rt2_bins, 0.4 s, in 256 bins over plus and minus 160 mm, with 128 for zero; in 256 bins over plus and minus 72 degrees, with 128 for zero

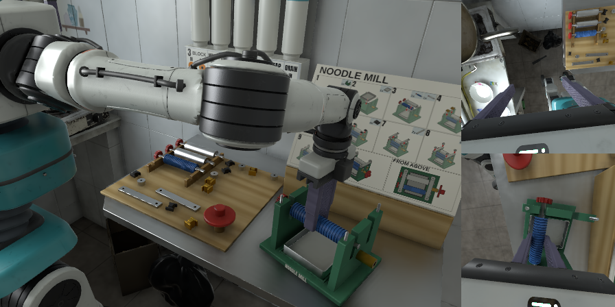R 325 -596 125, 0 0 -100, 95 -30 0, 33. L 331 230 406, 0 0 -100, 0 -100 0, 128. Base. Camera -250 -695 578, 77 42 -47, 49 -87 2

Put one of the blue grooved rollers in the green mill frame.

0 128 129 104 128 128 128 255 128 128 128 128 128 128 0 128 128 128
